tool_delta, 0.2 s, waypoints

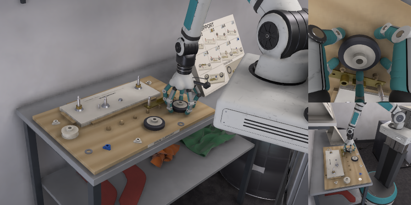R 153 718 1242, 0 100 0, -98 0 -18, 91, tips 0 -53 147, 50 -16 146, 31 43 147, -31 44 147, -51 -16 147. Base. Camera 748, 3 50 87, 100 -7 0

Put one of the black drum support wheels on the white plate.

R500500499499498500492t500505500i495501500m497496500r503496500l505501500 B500500500
